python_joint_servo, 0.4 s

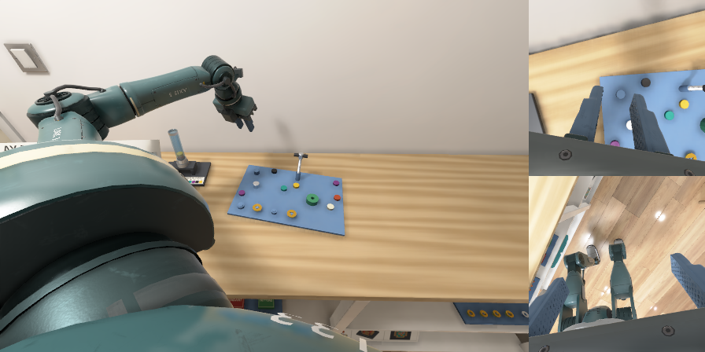R joints 135 46 -106 109 -55 97 -119, 372 -188 396, 0 0 -100, 0 -100 0, 110. L joints 33 85 -29 93 -105 68 24, 479 553 209, 45 13 -89, 28 -96 1, 30. Torso joints 401. Base. Head 46 42. Camera 87 60 556, 52 54 -67, 72 -69 0
right.servo_j([2.364, 0.806, -1.844, 1.910, -0.963, 1.695, -2.075])
right.gripper.move(0.110)
left.servo_j([0.568, 1.477, -0.503, 1.625, -1.830, 1.193, 0.419])
left.gripper.move(0.030)
torso.move(0.401)
base.move(0.000, 0.000, 0.000)
head.move(0.804, 0.732)

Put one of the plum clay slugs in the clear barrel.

left.servo_j([0.846, 1.064, -0.573, 1.528, -2.164, 1.447, 0.507])
head.move(0.803, 0.732)
